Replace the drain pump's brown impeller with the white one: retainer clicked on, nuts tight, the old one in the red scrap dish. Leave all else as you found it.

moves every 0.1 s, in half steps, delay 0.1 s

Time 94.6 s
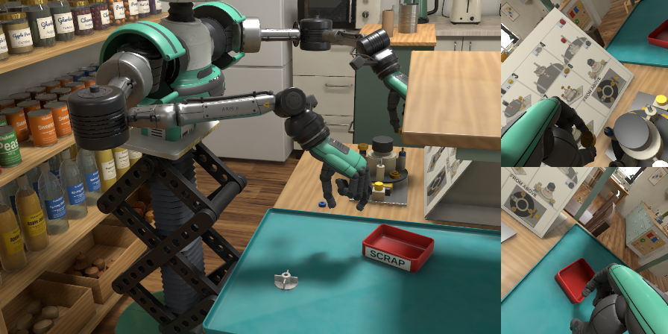C523 R538612470500600500596500472022t515521624i515573625m506543574r490540566l479539560e431562462 L586605553500600500429500571009t515470624i515437625m507455563r490457556l478458551e542562654

L511572560502520500500
L505590537502520502500
L505592521500518502500
L502582512500512500500t503483495i502513496m500500499
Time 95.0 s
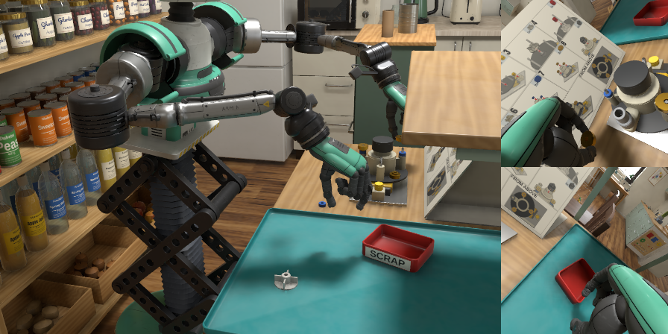C523 R538612471500600500596500472022t515521624i515573625m506543574r490540566l479539560e431562462 L589620564500600501440499580009t515470624i515437625m507455563r490457556l478458551e540569662

L501566506500508500500
L500544502500506500500
L498530500
L498512500
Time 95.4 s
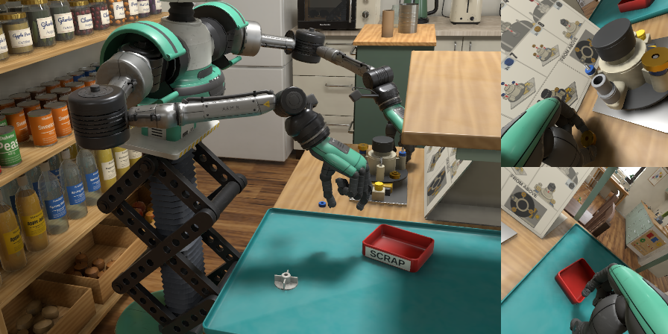C523 R538612471500600500596500472022t515521624i515573625m506543574r490540566l479539560e431562462 L589632565499600501445499583009t516470624i515436625m507455562r490457556l478458551e539573661

hold
hold
L500502500500502500500t501488497i502511497
Lt500496499i500504499
